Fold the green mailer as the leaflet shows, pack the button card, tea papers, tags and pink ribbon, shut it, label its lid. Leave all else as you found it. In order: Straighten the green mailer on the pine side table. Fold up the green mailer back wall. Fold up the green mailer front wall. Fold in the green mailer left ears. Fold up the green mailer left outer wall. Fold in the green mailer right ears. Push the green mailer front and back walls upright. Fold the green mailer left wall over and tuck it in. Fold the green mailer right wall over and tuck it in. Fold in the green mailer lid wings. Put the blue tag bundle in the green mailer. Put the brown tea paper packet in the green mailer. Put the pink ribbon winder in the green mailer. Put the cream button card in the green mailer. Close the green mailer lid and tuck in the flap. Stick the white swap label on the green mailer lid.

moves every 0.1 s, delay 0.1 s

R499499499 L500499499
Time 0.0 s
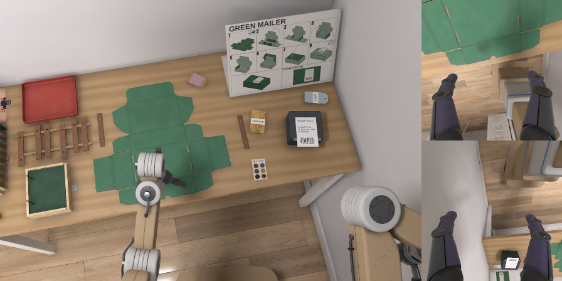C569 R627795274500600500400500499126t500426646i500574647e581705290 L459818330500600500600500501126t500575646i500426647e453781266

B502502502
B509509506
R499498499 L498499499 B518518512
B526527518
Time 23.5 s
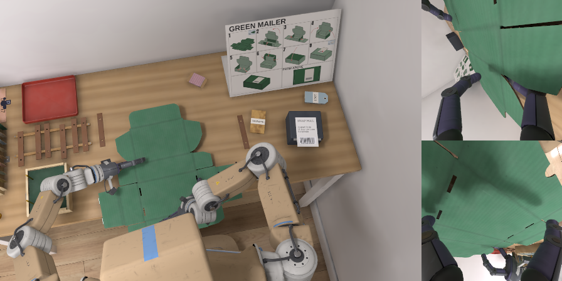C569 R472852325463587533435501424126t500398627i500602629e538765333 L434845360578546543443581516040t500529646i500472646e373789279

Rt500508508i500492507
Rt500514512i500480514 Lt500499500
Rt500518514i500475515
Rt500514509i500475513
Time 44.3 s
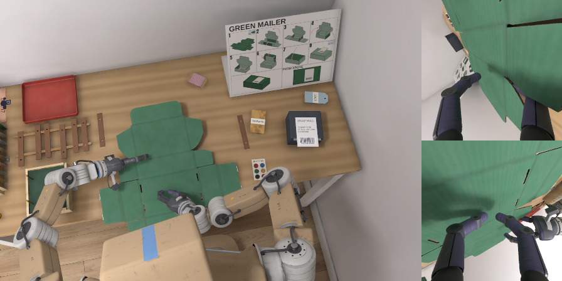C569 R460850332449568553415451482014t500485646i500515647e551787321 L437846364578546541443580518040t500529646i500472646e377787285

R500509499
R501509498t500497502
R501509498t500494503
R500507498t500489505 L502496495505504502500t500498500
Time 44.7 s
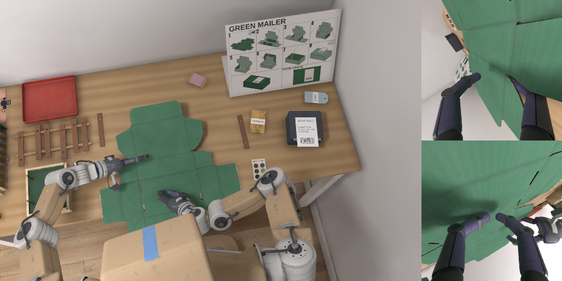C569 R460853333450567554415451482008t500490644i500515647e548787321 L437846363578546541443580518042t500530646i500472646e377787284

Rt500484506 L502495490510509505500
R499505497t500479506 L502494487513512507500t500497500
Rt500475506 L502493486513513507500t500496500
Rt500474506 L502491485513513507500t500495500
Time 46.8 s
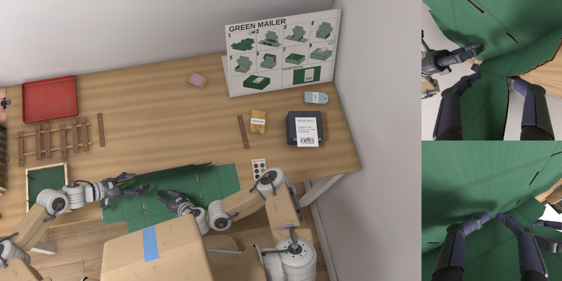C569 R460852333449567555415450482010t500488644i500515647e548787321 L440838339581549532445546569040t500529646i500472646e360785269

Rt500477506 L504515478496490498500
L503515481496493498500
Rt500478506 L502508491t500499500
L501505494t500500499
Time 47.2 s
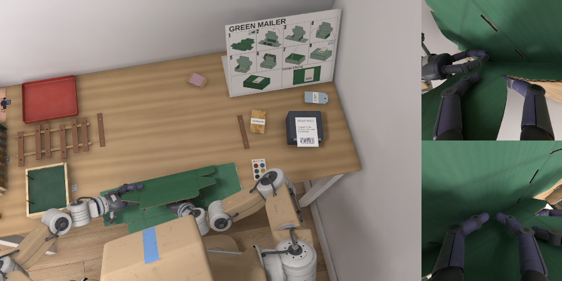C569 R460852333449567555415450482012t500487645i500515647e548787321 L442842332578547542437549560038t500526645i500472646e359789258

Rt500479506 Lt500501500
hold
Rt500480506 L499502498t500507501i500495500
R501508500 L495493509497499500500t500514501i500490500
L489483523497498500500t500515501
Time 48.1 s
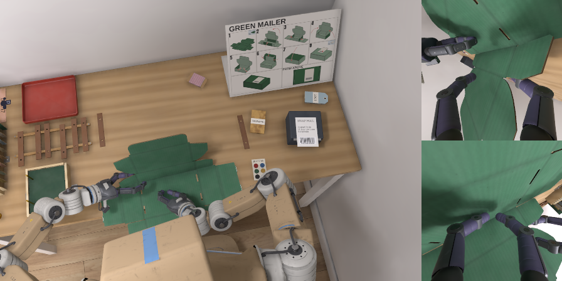C569 R460853333449567554415450482010t500488644i500515647e548787321 L434838342577548543436551557064t500543646i500463646e359786264

Rt500477506 L460490487504503506500t500496500
R501507499499499499500 L468496480509507511500
R499501502496497498500t500476506 L480504476513510515500
R499494505492495497500t500476506 L490509477515511517500
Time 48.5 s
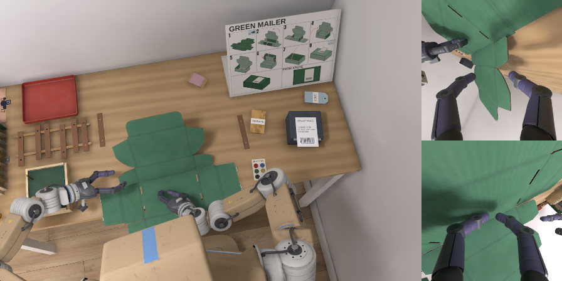C569 R460852333449567554415450482011t500487645i500515647e548787321 L417835339575551543435542563061t500539646i500462646e351778259

R500494508490494495500t500479505 L496510477516512519500
R501496508488493494500t500488503 L497509478516513520500
R502499507487492494500t500499500 L498506479516513520500
R502500506486492494500t500511497 L499503481516513520500
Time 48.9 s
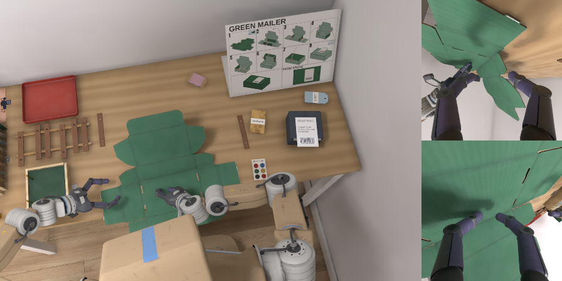C569 R458850335450576541414453481024t500475649i500515647e553790319 L413839330567560543440509580060t500539646i500462646e347774252

R501500505486491494500t500519493 L500501480516513520500
R500499504486492494500 L502499479516512519500
R500501504486492494500t500503499 L505499475517512519500
R500504503487493494500t500495503 L509500470516512519500
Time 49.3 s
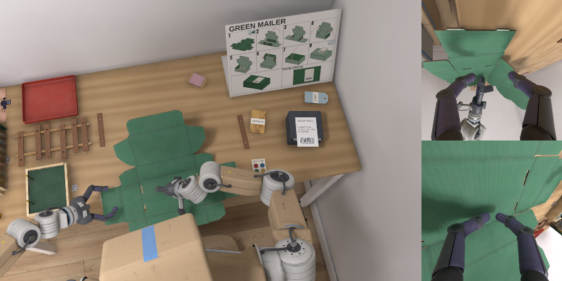C569 R458850337452586520413456480007t500491643i500515647e548787321 L412840323558567547458475587060t500539646i500462646e344771247

R500508501492495496500t500493503 L512506462513510516500
R501510500 L515512456509507511500
R502508499t500496502 L516516454505504506500
Rt500490504 L515518456
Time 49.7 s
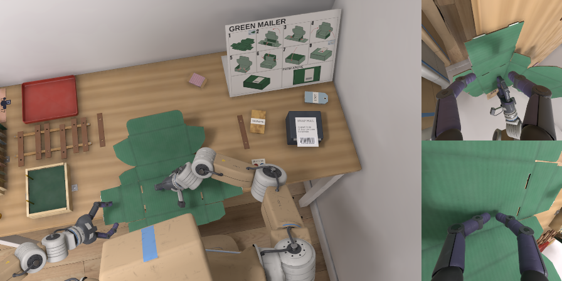C569 R458853337456590506412458479008t500490643i500515647e542784323 L416843308550569552478452585060t500539646i500462646e343769238

Rt500483507 L509513471
Rt500480507
Rt500477507
Rt500474507
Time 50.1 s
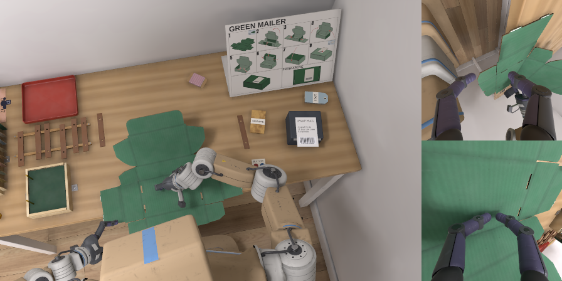C569 R458853337456590506412458479008t500491643i500515647e542784323 L420848296549569553481450584060t500539646i500462646e344771232

Rt500474506 L501499500
Rt500474506
L502499500
R504508499t500477506
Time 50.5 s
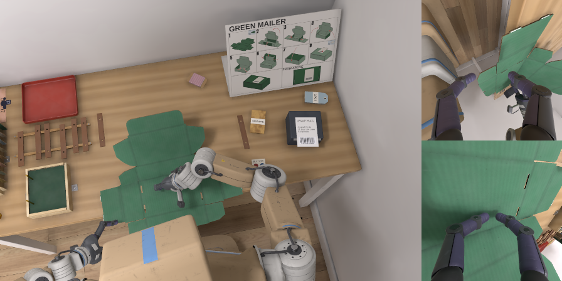C569 R457853337456589506412458479011t500487644i500515647e542784323 L419848296549569552481450584060t500539646i500462646e344771232

Rt500479506 L502499501
R504508499500500499500t500481506
Rt500482506
Rt500483506 L501499499
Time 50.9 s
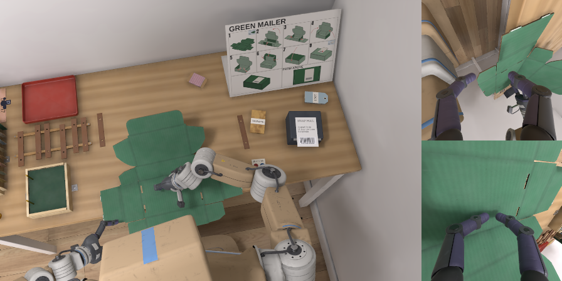C569 R457853337456590505412458479011t500487644i500515647e542784323 L420849296550569552481450584060t500539646i500462646e344771232

Rt500484507 L506506500e502506503
L516520503e511522508
L527526508
Rt500480506 L536520513500501500500
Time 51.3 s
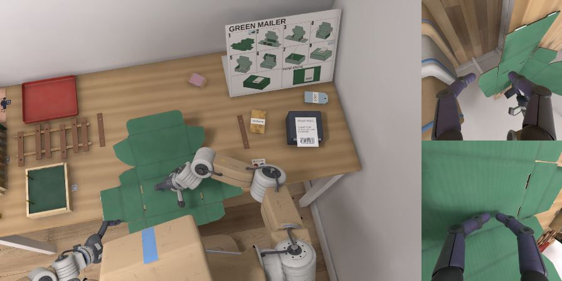C569 R458853337456590505412458479009t500489644i500515647e542784323 L423852297550569552481450584060t500539646i500462646e346775234

Rt500477506 L539509516
Rt500475506 L539503516
Rt500475506 L536500515
Rt500475506 L532499514
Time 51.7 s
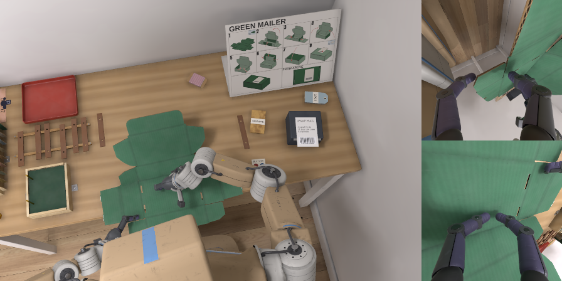C569 R458853337456590505412458479009t500489644i500515647e541784323 L436858302550569552481450584060t500539646i500462646e356789240

Rt500475506 L525494510
L514485503
L505477498
L501473498
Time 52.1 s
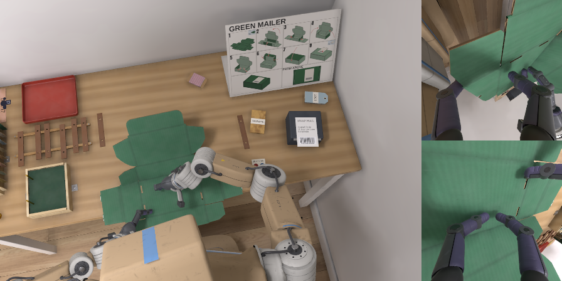C569 R457852337456590505412458479011t500487645i500515647e541784323 L448856306550569552481450585061t500539646i500462646e362795244

L500473503
L499474507i500502500
L498476511500500500500
L497478516i500506500
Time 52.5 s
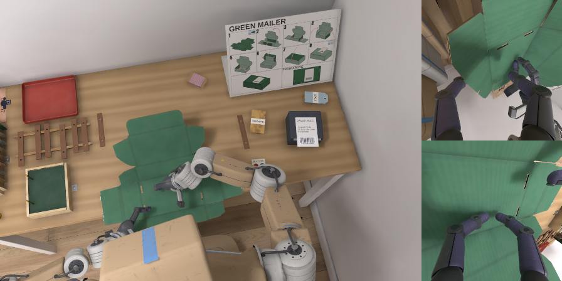C569 R457852337456590505412458479011t500487645i500515647e541784323 L447847307550569552481450584064t500539646i500458647e359792246

L496482520i500509499
L495486522i500511499
L495491524i500513499
L495495526i500515499
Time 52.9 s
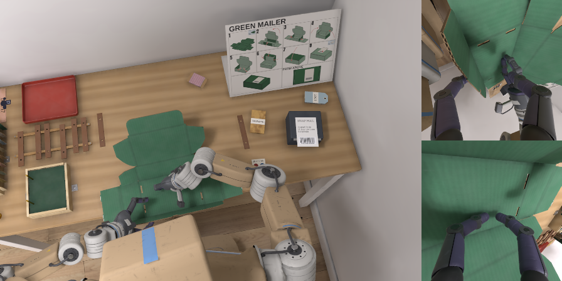C569 R457852337456590505412458479011t500487645i500515647e541784323 L446840314550569553481449584068t500539646i500454647e358789254

L495500526i500516498
L495505525i500517498
L495508521i500516498
Rt500476506 L495510517i500514499
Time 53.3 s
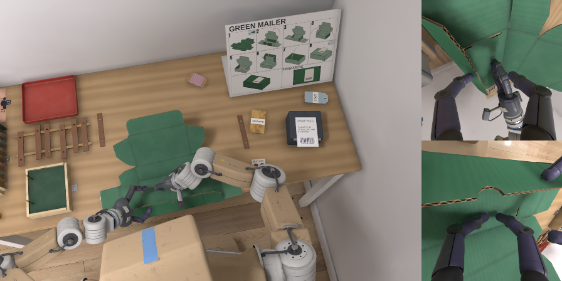C569 R457852337456590505412458479011t500487645i500515647e541784323 L444839325550569552481450585063t500539646i500459646e358787260

L495504503i500511499
Rt500477506 L493494482i500509500
L487491464
L480497455i500503500
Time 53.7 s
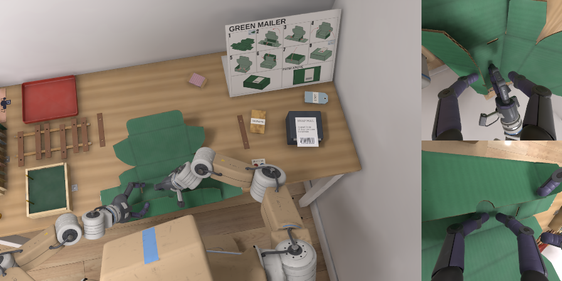C569 R457852337456590505412458479011t500487645i500515647e541784323 L442840325550569552481450585053t500539646i500469646e357786259

L472503459500499500500i500499500
L464504468498498498500i500495501
L464501479495496496500i500494501
L471501489491493493500i500493501
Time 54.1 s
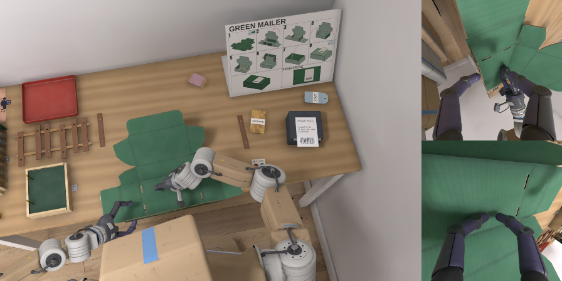C569 R457852337456590505412458479011t500487645i500515647e541784323 L430840310550569552479451585052t500539646i500470646e348778244

L479501496488489490500i500494500
L484501500485487488500
L485502500482485486500
L486502500479482484500
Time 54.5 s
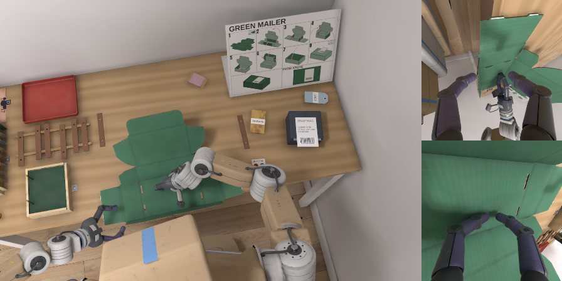C569 R457852337456590505412458479011t500487645i500515647e541784323 L420840307552571548462469587060t500539646i500463647e343770240

L487501500477480482500
L489500501476479481500
L492499501476479481500
L493498501475479481500
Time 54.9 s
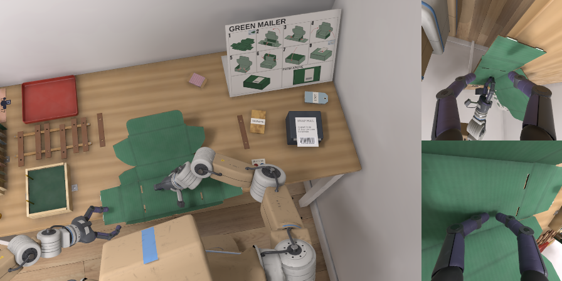C569 R457852337456590505412458479011t500487645i500515647e541784323 L415841307557571541439503579061t500539646i500462646e342767241

L494497502475480482500
L495496503475479482500e499498506
Rt500478506 L497496504476479483500
L496497505475478484500
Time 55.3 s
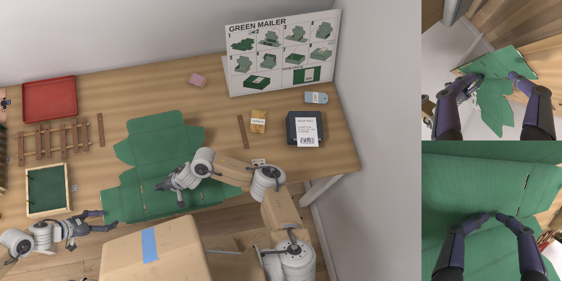C569 R457852337456590505412458479011t500487645i500515647e541784323 L412841308564569534426544550061t500539646i500462646e342766242

L497497507474479484500
L498497508473479484500
L498497510474479485500
L498498510473479486500
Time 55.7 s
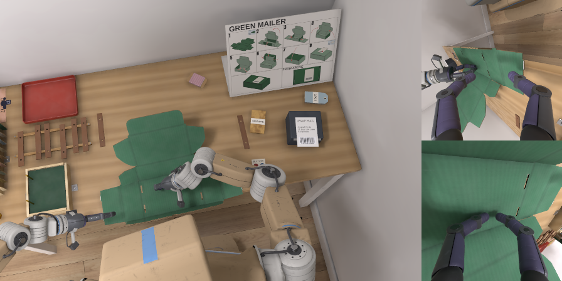C569 R457852337456590505412458479011t500487645i500515647e541784323 L410840311571565529432574500061t500539646i500462646e343767245

Rt500477506 L497499511472479487500
L498500512472479487500
L498501513473480488500
L498502513472480488500
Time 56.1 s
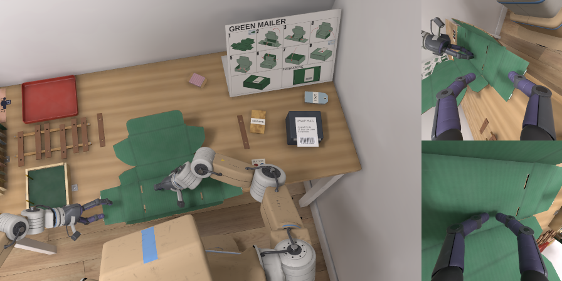C569 R457852337456590505412458479011t500487645i500515647e541784323 L409840315574562526454575452061t500539646i500462646e345771249

L498503514471480488500
L498504514471480488500
L498504514471481489500
Rt500478506 L499505513471482489500
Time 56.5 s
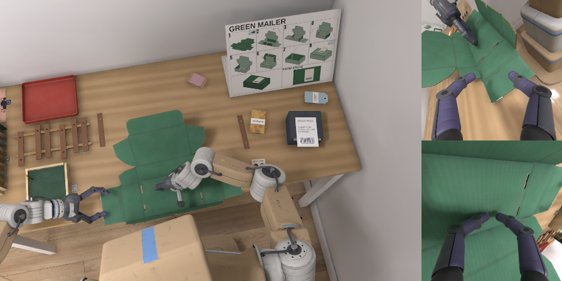C569 R457852337456590505412458479011t500487645i500515647e541784323 L408841321578559522485552416061t500539646i500462646e348775256

L499506514471482489500
L499506514470482490500
L500505511476485492500
L501502505487492496500
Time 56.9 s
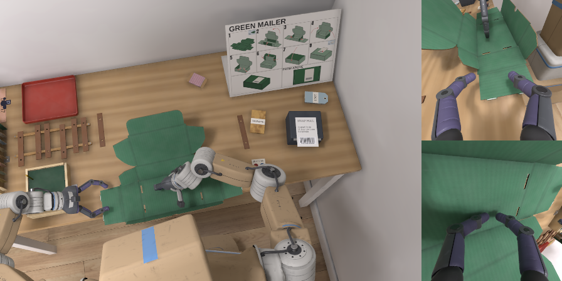C569 R457852337456590505412458479011t500487645i500515647e541784323 L407844327581555519514512402061t500539646i500462646e354779265

hold
hold
hold
hold
L504502501t500511500i500489500
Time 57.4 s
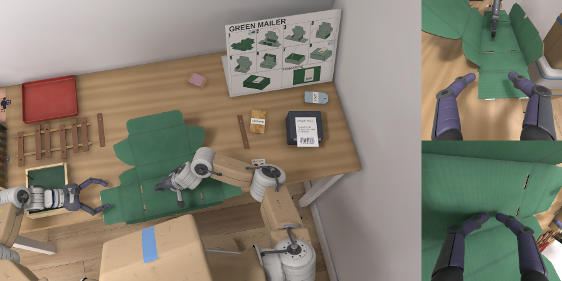C569 R457852337456590505412458479011t500487645i500515647e541784323 L407845328582554518521500402061t500539646i500462646e356779268

L507505502t500523500i500477500
L509506499t500520500i500478500
L510505497t500513500
L509506501
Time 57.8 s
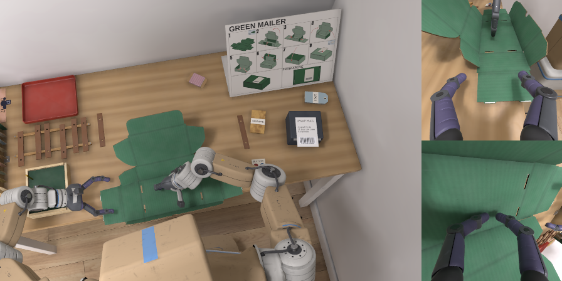C569 R457852337456590505412458479011t500487645i500515647e541784323 L409847329582554518521500402102t500560646i500441647e357780269

L508506508
L507506512
L508505512
L516503510501500498500
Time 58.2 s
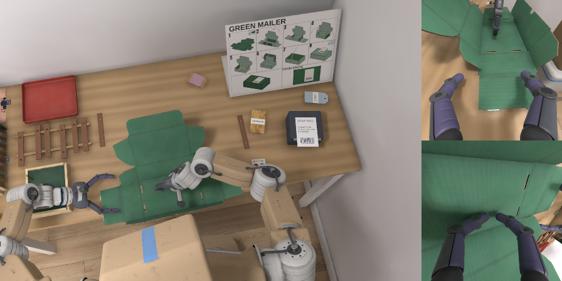C569 R457852337456590505412458479011t500487644i500515647e541784323 L412850332582554518521500402108t500563646i500438647e360782272

L524501507501499496500
L527499503501499496500
L525498500501500497500
L516496496501500498500
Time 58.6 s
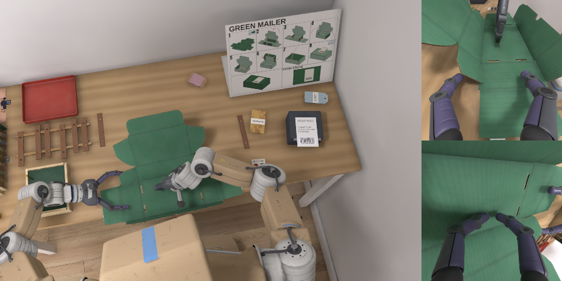C569 R457852337456590505412458479011t500487645i500515647e541784323 L420851334584550519522500402108t500563646i500438647e365785275

L510496492
L506495490
L505495490
L505496490
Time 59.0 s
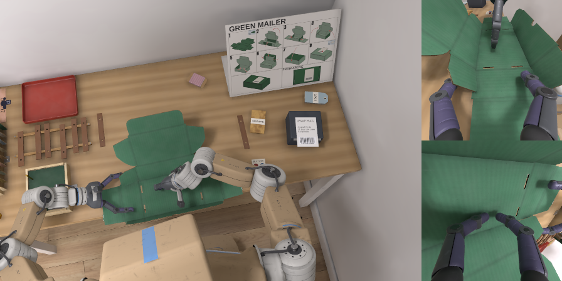C569 R457852337456590505412458479011t500487645i500515647e541784323 L425850332585549519522500402108t500563646i500438647e364787271

L506495490e494499491
L508495490
L511496491500500499500i500502501
L516497494i500503501
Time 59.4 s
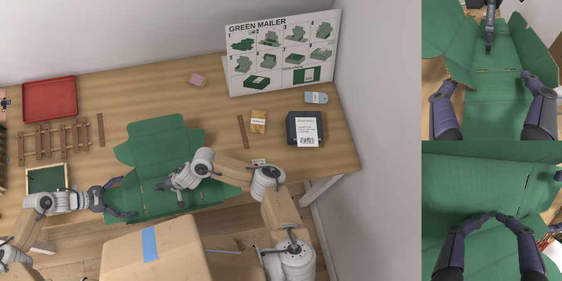C569 R457852337456590505412458479011t500487645i500515647e541784323 L427848328585549519522500402111t500563646i500436646e362787266

L521498498
L526500502i500504501
L523500504i500504501
L501500499500501501500i500505501
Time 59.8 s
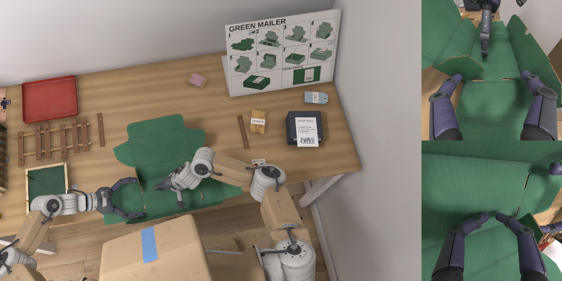C569 R457852337456590505412458479011t500487645i500515647e541784323 L434848327585548520522500403111t500563646i500436646e363790265

L476499493500501502500
L461498490499500503500
Rt500477506 L461499488499500503500i500499500
L469500483499501503500i500498500
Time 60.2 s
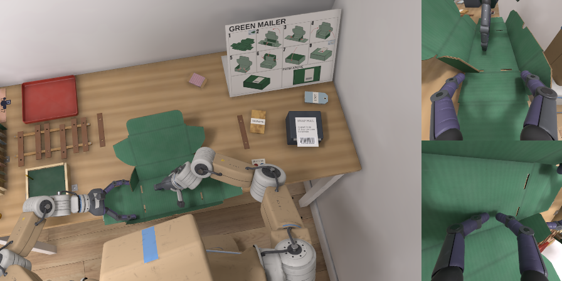C569 R457852337456590505412458479011t500487645i500515647e541784323 L426848325584551519522500403106t500563646i500440647e361788263

L481502477499501503500
L499503477500500501500
L514503481501500499500
L523501493501500497500
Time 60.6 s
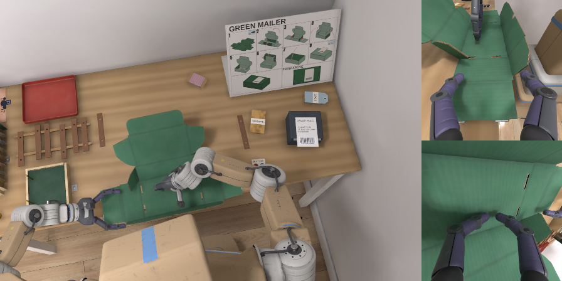C569 R457852337456590505412458479011t500487645i500515647e541784323 L420850317583553519522500402108t500563646i500439647e355785257

L524500503501500496500
L517498509500500497500
L508497510500500498500
L502497510
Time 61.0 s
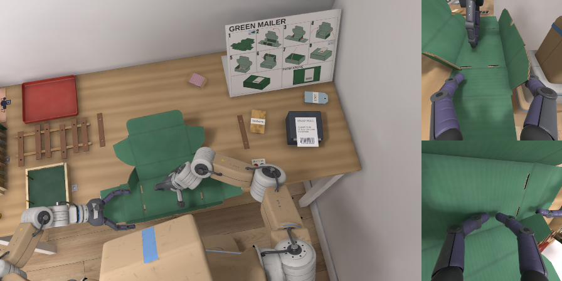C569 R457852337456590505412458479011t500487645i500515647e541784323 L428850318585549519522500402108t500563646i500439647e358789256

L502497510
L501497511
L501497510
L503497510t500498500
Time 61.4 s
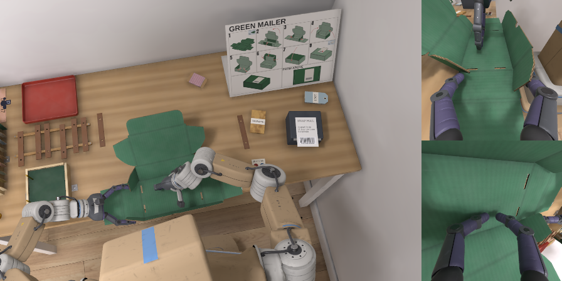C569 R457852337456590505412458479011t500487645i500515647e541784323 L428849322585548519522500402109t500564646i500439647e360789260

L506497510
L512498510t500497500
L518499510t500497500
L523500508t500497500
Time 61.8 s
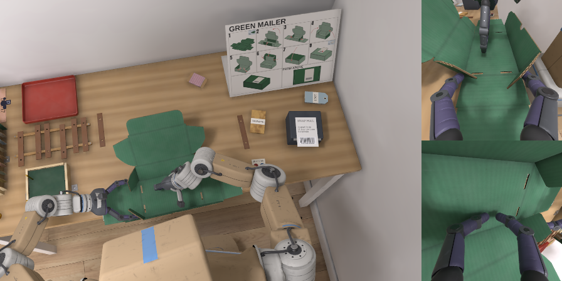C569 R457852337456590505412458479011t500487645i500515647e541784323 L431849326585549518521500402108t500563646i500439647e362789264

L526500507i500499499
L529500506
L530500506
L528501505t500500501
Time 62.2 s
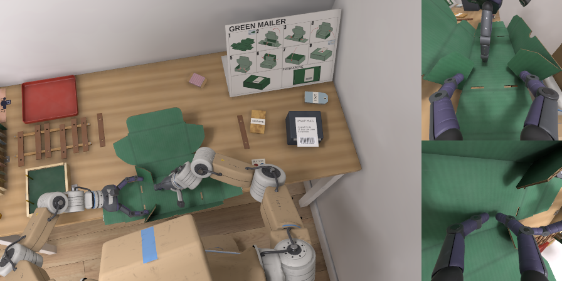C569 R457852337456590505412458479011t500487645i500515647e541784323 L441849329585549519521500402106t500561646i500439646e367792267

L523501504
L505499500t500502500
L485498495i500499500
L473498493
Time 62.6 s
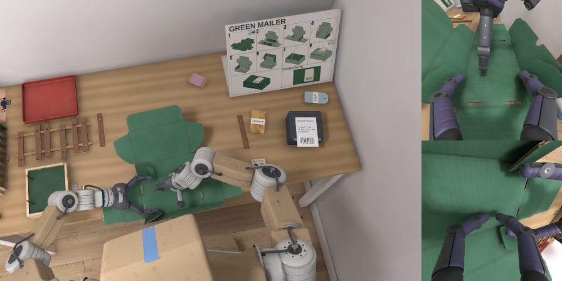C569 R457852337456590505412458479011t500487644i500515647e541784323 L446849330585549519522500402106t500561646i500439646e371794269

L471498492t500502500
L471498492
L472497492500500501500t500502500i500499500
L473497493e485488496
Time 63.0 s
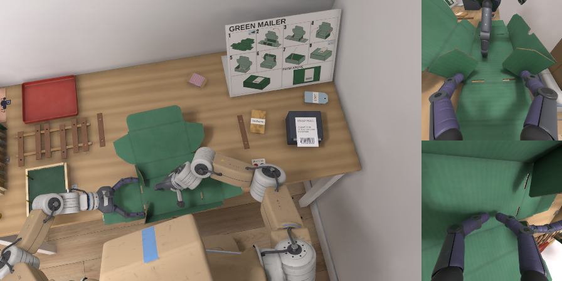C569 R457852337456590505412458479011t500487645i500515647e541784323 L433849327585549519522500402108t500563646i500438646e365791266

L475497493t500499500
L484498496t500499500
L494498498i500501500
hold
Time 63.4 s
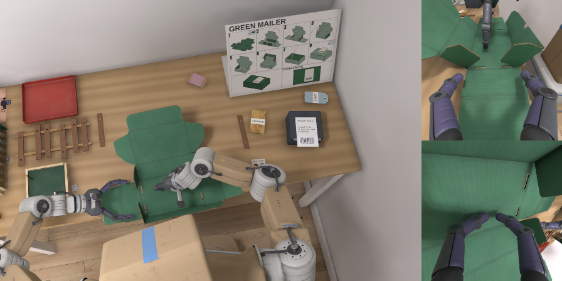C569 R457852337456590505412458479011t500487645i500515647e541784323 L425848326585549519522500402109t500563646i500437646e360787264

hold
Li500499500
Lt500507498i500493499
Lt500520494i500480495
Lt500531486i500468487
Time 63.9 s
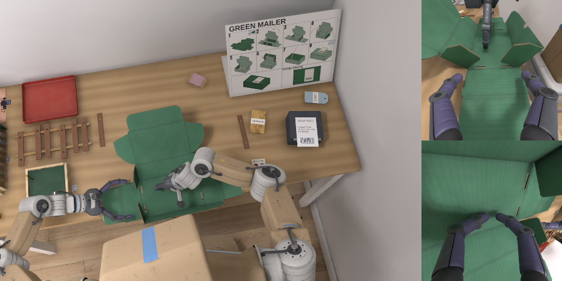C569 R457852337456590505412458479011t500487645i500515647e541784323 L425848326585549519522500402111t500564646i500436646e360787264

L501499499t500529483i500468483
Lt500518488i500478487
Lt500509492i500489492
Li500496497
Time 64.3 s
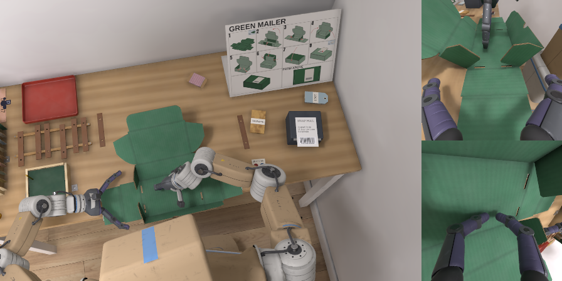C569 R457852337456590505412458479011t500487645i500515647e541784323 L425848326585549519522500402126t500598629i500401631e360787264

Lt500502498
L500499500500499501500t500495505i500507504
L491498500503494503500t500488510i500513508
L481496500505488505500t500488510i500513508
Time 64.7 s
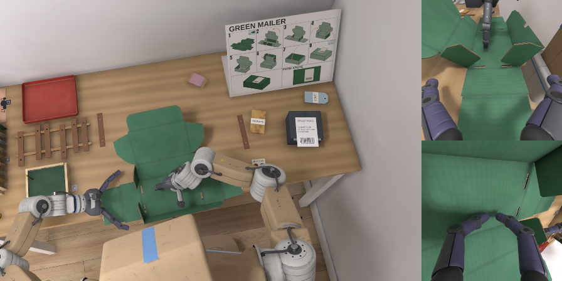C569 R457852337456590505412458479011t500487644i500515647e541784323 L424848326584550520523501403126t500598629i500402631e359787263

L477494497506485507500t500487510i500512508
L478494495507484507500t500490507i500506504
Rt500477506 L481494493507483507500t500495503i500505503
L484495490506483506500t500497502i500505503
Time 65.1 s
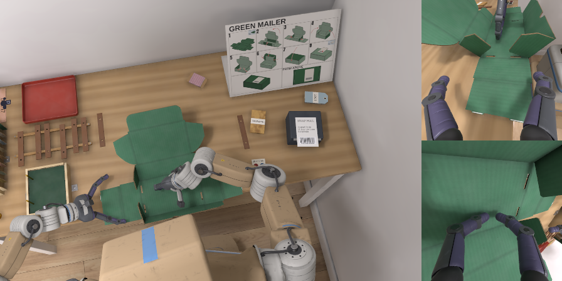C569 R457852337456590505412458479011t500487645i500515647e541784323 L415847325573555541542512410126t500583641i500414639e354786249

L488497487506483506500i500504503
L492499485506483505500i500503503
L496505485505482503500t500497501i500505502
L499512486505482500500t500500499i500501501
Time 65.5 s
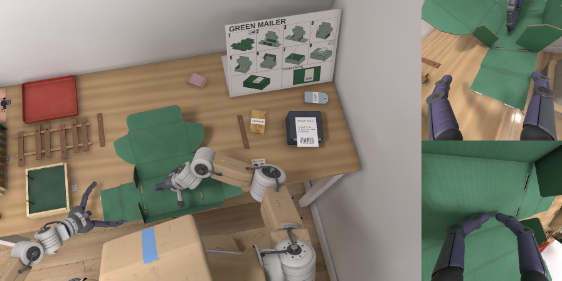C569 R457852337456590505412458479011t500487645i500515647e541784323 L409846321556556561561523424126t500581642i500418642e351783233

L502521490505482497500t500501500
L504525495506484496500i500499500
L505519504506487496500
L505509514505491497500t500497501
